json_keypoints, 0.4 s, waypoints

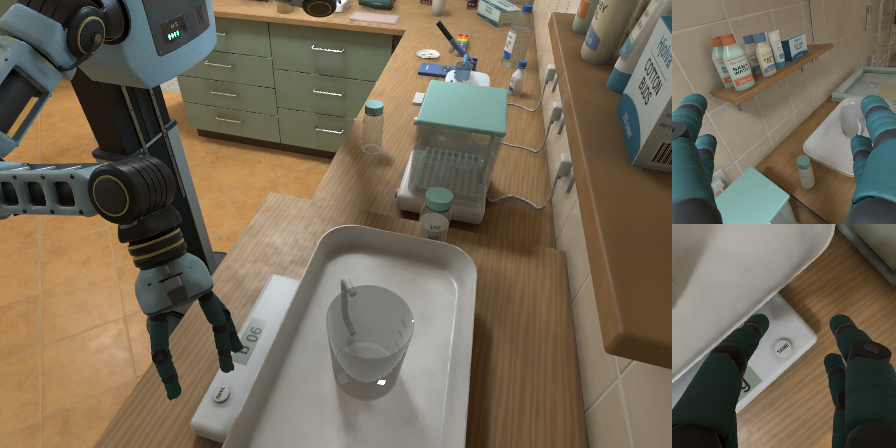R 452 -565 130, 41 -35 -84, -65 -76 0, 47, tips 19 -19 140, 19 44 139, -19 44 139, -19 -41 139. L 492 41 508, 68 -73 -7, -73 -65 -22, 112, tips 19 66 131, 19 -66 131, -19 -66 131, -19 66 131. Camera 690 -776 604, -22 70 -68, 95 30 0
{"right": {"points": [402.1, -522.7, 230.9, 473.7, -539.7, 130.3, 429.8, -590.9, 130.3], "thumb": [18.9, -19.4, 140.2], "index": [18.6, 44.3, 138.7], "middle": [-18.6, 44.1, 138.9], "ring": [-18.6, -41.2, 139.3]}, "left": {"points": [410.4, 128.3, 516.6, 443.9, -2.3, 493.3, 539.6, 83.4, 522.5], "thumb": [18.6, 66.1, 131.0], "index": [18.6, -66.2, 131.0], "middle": [-18.6, -66.2, 131.0], "ring": [-18.6, 66.2, 131.0]}}

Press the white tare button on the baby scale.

{"right": {"points": [402.1, -522.6, 230.9, 458.3, -557.6, 130.3, 445.3, -572.8, 130.3], "thumb": [18.0, 34.0, 119.3], "index": [18.6, 15.3, 140.7], "middle": [-18.6, 10.7, 139.6], "ring": [-18.6, -10.5, 139.1]}, "left": {"points": [410.4, 128.4, 516.5, 444.0, -2.2, 493.3, 539.6, 83.5, 522.6]}}
